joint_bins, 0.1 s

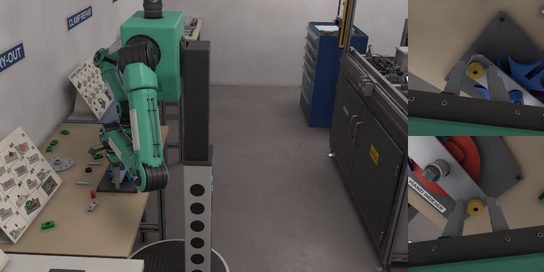R joints 60 28 -130 127 -148 71 -120, 216 -118 69, 0 1 -100, 87 -49 0, 35. L joints -12 31 -49 128 10 -97 85, 216 140 70, -1 1 -100, 49 -87 -1, 35. Torso joints 905. Base. Camera -230 1693 1009, 4 -90 -43, -100 -5 1

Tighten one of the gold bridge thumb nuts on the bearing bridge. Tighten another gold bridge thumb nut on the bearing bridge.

136 121 119 128 130 122 102 82 119 119 139 128 122 127 152 82 128 128 128 128
